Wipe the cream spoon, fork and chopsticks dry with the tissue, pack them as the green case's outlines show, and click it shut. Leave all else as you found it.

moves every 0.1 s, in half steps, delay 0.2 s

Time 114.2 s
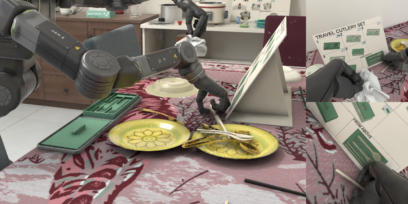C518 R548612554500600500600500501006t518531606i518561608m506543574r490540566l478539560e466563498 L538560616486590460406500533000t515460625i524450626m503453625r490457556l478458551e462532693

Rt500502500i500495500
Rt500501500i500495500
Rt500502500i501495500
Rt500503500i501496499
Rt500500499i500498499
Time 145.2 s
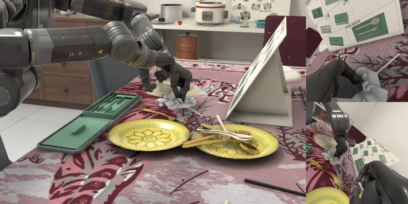C518 R506576515521594527559466573007t518531606i518563608m507543574r490540566l479539559e415535446 L523605581500600500406500466000t515460625i524450626m503454625r490457556l478458551e482544649

L484500532
L485498530
L488492524
L491482517e501486514
L495468507e505478507
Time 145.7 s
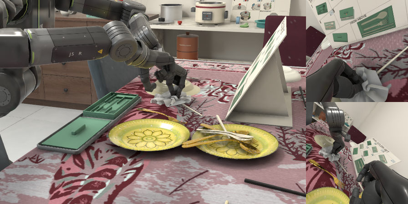C518 R506576515521594527559466573007t518531606i518563608m507543574r490540566l479539559e415535446 L520605587500600500406500466000t515460625i524450626m503454625r490457556l478458551e480544656

L497456504e505476505
L498438502e506470503
L500424502e506462503
L500414502e506456503
L501412506500502502500e505456507
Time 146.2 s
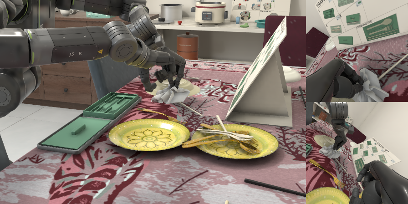C518 R506576515521594527559466573007t518531606i518563608m507543574r490540566l479539559e415535446 L520592588500600500406500466000t515460625i524450626m503454625r490457556l478458551e481537658

L505420515494508501500e497462528
L513434527488518500500
L523448541484526499500
L528460550480530500500
L529466552478532500500
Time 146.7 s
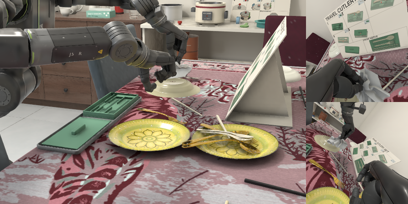C518 R506576515521594527559466573007t518531606i518563608m507543574r490540566l479539559e415535446 L523574593500600493403498477000t515460625i524450626m503454625r490457556l478458551e479529668

L529470552478532500500
L530474550478532500500
L530474550478532500500
L531472552478532500500
L529472552478532500500
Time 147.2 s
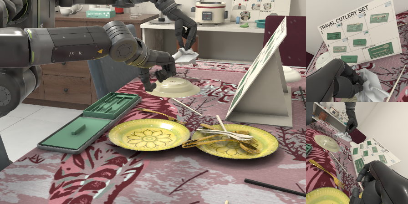C518 R506576515521594527559466573007t518531606i518563608m507543574r490540566l479539559e415535446 L531566605494596474400496507000t515460625i524450626m503454625r490457556l478458551e468529687

L530472550478532498500
L528474548478530498500
L517484531486520500500e490502510
L506492513
hold
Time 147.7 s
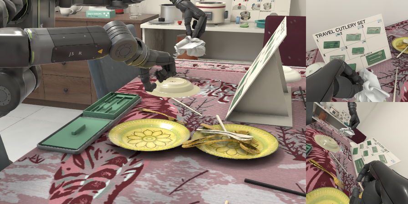C518 R506576515521594527559466573007t518531606i518563608m507543574r490540566l479539559e415535446 L538560616486590460405499532000t515460625i524450626m503454625r490457556l478458551e462531693

hold
hold
hold
hold
hold
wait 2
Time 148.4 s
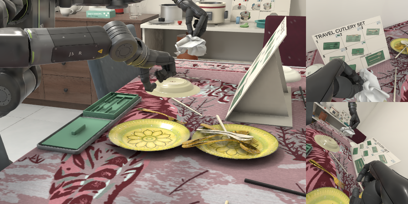C518 R506576515521594527559466573007t518531606i518563608m507543574r490540566l479539559e415535446 L538560616485590460406499533000t515460625i524450626m503454625r490457556l478458551e462531693

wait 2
L495514460508488499500
L494532422516474499500
L494540399520468500500
L494540399520468500500
L494540399521468498500
L493540403521468498500e556498394
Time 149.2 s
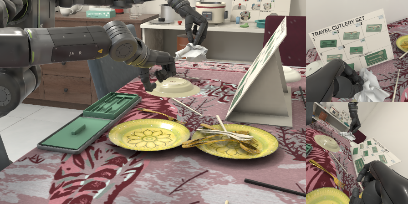C518 R506576515521594527559466573007t518531606i518563608m507543574r490540566l479539559e415535446 L537567601491595468401496516000t515460625i524450626m503454625r490457556l478458551e472530681

L493540403520470500500e552496381
L493540405522470500500e544500370
L493542403522468500500e534504356
L495540406520468500500
L494540418518470499500
